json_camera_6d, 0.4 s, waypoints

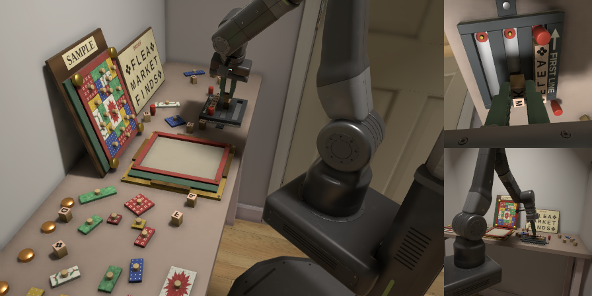R 15 -166 1091, -11 64 76, -97 -25 7, 16. Camera 575, 7 -81 -58
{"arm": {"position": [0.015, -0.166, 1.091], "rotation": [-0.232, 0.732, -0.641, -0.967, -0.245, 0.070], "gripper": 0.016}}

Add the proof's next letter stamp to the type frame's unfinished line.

{"arm": {"position": [0.013, -0.157, 1.098], "rotation": [-0.218, 0.727, -0.651, -0.975, -0.196, 0.107], "gripper": 0.000}}
